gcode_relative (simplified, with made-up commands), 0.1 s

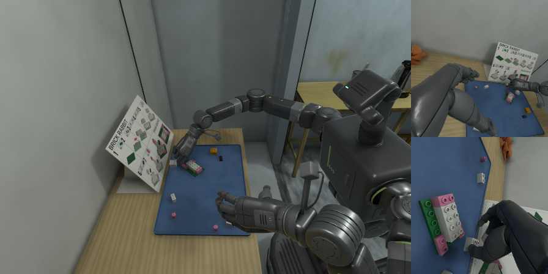R 691 -261 55, 47 -19 -86, 37 93 -1, 25, tips 15 19 124, 15 75 125, 6 43 74, -10 41 66, -21 40 59. L 501 166 336, 0 -84 -54, -100 -3 4, 96, tips 15 12 123, 21 -106 124, 4 -106 125, -13 -107 122, -28 -104 102. Camera 597 504 789, -3 -78 -62, -99 8 -6

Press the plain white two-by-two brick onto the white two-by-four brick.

T1 G91 G1 X9.6 Y-6.6 Z-1.9 A-0.1 B0.0 C3.6 S24.7
T1 M100 (little) 0.4 -1.0 1.6
